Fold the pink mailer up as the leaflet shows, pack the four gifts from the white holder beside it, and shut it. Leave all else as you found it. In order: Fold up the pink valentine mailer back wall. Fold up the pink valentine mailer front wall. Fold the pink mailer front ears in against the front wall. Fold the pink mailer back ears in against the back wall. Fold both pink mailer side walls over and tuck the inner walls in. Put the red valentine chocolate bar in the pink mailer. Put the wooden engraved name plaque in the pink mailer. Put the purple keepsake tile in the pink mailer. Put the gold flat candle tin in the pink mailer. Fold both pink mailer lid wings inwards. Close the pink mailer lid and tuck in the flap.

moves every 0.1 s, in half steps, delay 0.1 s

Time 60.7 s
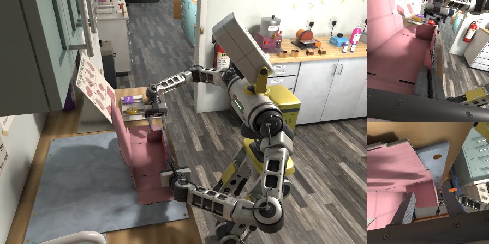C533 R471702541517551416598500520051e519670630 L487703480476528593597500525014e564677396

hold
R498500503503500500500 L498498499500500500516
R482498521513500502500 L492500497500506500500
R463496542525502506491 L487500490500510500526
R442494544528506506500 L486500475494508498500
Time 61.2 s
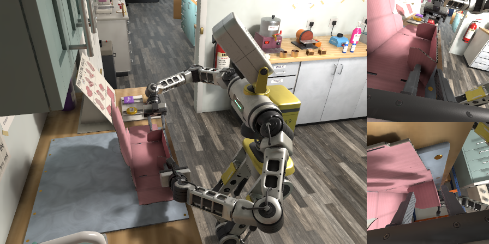C533 R470702542517554418598500520051e518669630 L487703480477528593597500524028e563678396

R425494534525514504490 L492498454485502496506
R412498514517524500500 L506498432469500494500
R404502498509530502496 L516498419456500492500
R401504488504532501500e459494462 L508496423459500492500
R402504487503534500496e460494460 L490496433466500492492
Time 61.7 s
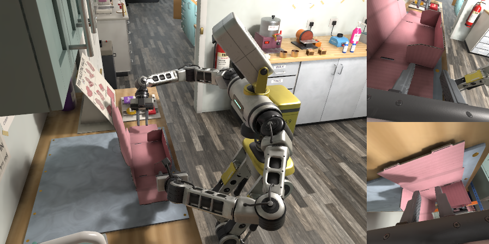C533 R449702549503569428600500504028e510667624 L486703466482547586598500521050e564670393

R401502486502534501500 L468496436470498493500
R407502488502532501496 L448496439475494494485
R440502493502520501500 L426500449482488497500
L409502462490482497497e440494523
R497500500 L403502470494480498500
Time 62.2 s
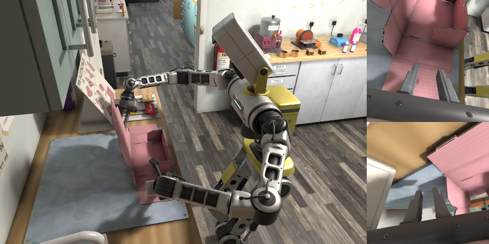C533 R426702546485571431598499478020e501666613 L476702449482568571597500525035e556665394

L409502472496482499500
L443504482497488500500
L479502494
hold
hold
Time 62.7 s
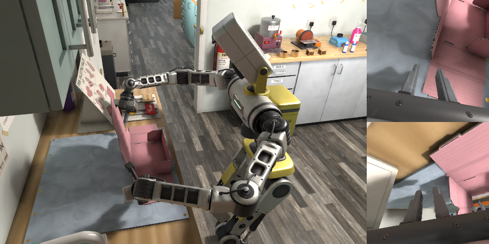C533 R426702546484571431597500478020e501666613 L458702443474571565593500537032e544665400

hold
hold
R495500504 L484502558528508509500
R492500507 L468504616555518516495
R493500500497498500500 L461506636564522518500
